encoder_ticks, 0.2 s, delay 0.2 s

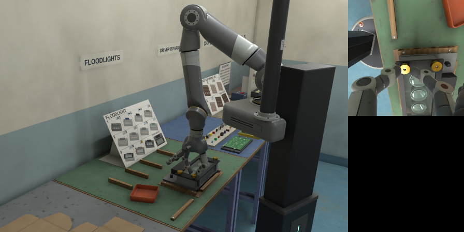R joints -36 51 3 140 16 -14 12, 285 178 115, 0 -1 -100, 96 29 0, 18, tips 0 -22 176, 30 125 157, 0 19 178, -30 124 157. Torso joints 988. Base. Camera -789 1114 830, 76 -57 -31, -59 -81 4
1643,2632,2080,3644,2230,1893,2179,18,0,-22,176,30,125,157,0,19,178,-30,124,157,988,0,0,2048

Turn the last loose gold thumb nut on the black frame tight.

1553,2633,2005,3644,1944,1893,1877,15,0,-21,176,30,122,159,0,18,178,-30,125,157,988,0,0,2048
